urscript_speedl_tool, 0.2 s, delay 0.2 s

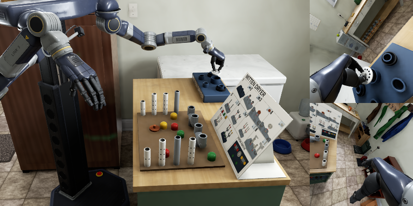R -200 386 733, 0 100 0, 86 0 -52, 96, tips 15 -12 123, 21 106 124, 4 106 125, -13 107 122, -28 104 102. L 374 616 1557, 1 98 20, -100 -1 9, 0, tips 15 -37 125, 16 -59 125, 7 -45 63, -10 -43 56, -22 -42 51. Base. Camera 756, 0 48 88, 100 -1 0

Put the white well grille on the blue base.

speedl(in_tool([0.000, 0.000, 0.000, 0.00, 0.00, 0.00]), a=5) # right
rq_move(0) # right
set_thumb([0.000, 0.000, 0.000]) # right
set_index([0.000, 0.000, 0.000]) # right
set_middle([0.000, 0.000, 0.000]) # right
set_ring([0.000, 0.000, 0.000]) # right
set_little([0.000, 0.000, 0.000]) # right
speedl(in_tool([0.002, -0.001, 0.026, 0.00, 0.00, 0.00]), a=5) # left
rq_move(255) # left
set_thumb([0.000, 0.000, 0.000]) # left
set_index([0.000, 0.000, 0.000]) # left
set_middle([0.000, 0.000, 0.000]) # left
set_ring([0.000, 0.000, 0.000]) # left
set_little([0.000, 0.000, 0.000]) # left
set_base([0.000, 0.000, 0.00])
